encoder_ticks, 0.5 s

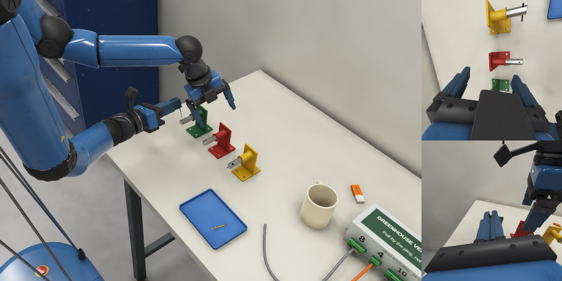R joints -39 4 59 -119 -47 -74, 558 -13 129, 100 -2 0, -2 -92 38, 5. L joints -32 34 56 1 -66 -75, 619 -121 136, 33 -22 -92, -89 24 -38, 94. Torso joints 801. Base. Camera -35 -777 900, 51 52 -69, 76 -65 7
1603,2094,2718,697,1511,1209,5,1688,2430,2680,2059,1298,1193,94,801,0,0,2048

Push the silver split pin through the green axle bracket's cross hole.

1607,2098,2700,688,1510,1227,0,1688,2430,2679,2059,1299,1193,94,801,0,0,2048
